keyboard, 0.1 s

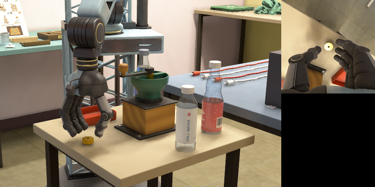R -144 456 1234, 0 100 0, -90 0 44, 44, tips 0 -35 176, 30 32 178, 0 33 178, -30 32 178. Camera 1318, 0 27 96, 100 -1 0

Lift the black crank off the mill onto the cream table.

-
